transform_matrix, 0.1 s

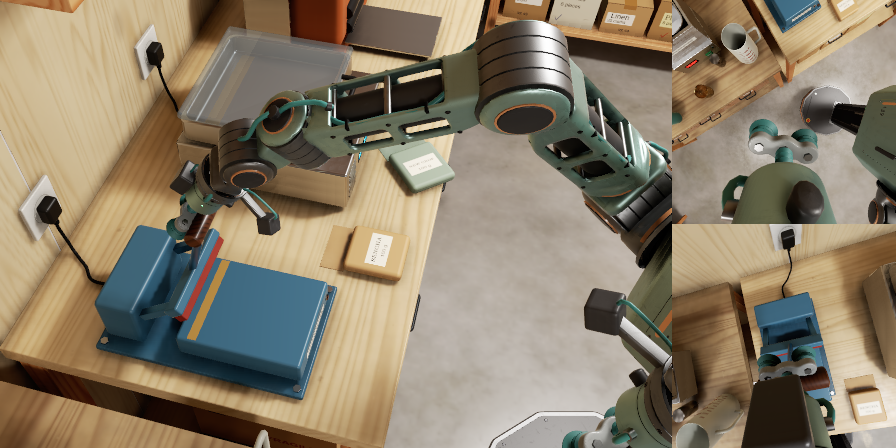R 622 -549 276, 41 -41 -82, -70 -71 0, 40. L 448 20 478, 10 -25 -96, -99 0 -10, 40. Camera 755 100 1045, -32 -54 -78, -86 50 1
right matrix: 0.579 -0.703 0.412 0.622 -0.575 -0.711 -0.406 -0.549 0.578 -0.001 -0.816 0.276; gripper: 0.040
left matrix: -0.030 -0.995 0.096 0.448 -0.967 0.004 -0.255 0.020 0.253 -0.101 -0.962 0.478; gripper: 0.040

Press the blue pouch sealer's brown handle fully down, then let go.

right matrix: 0.578 -0.704 0.413 0.644 -0.578 -0.711 -0.401 -0.573 0.576 -0.007 -0.818 0.292
left matrix: -0.030 -0.995 0.097 0.446 -0.967 0.004 -0.255 0.021 0.254 -0.101 -0.962 0.479
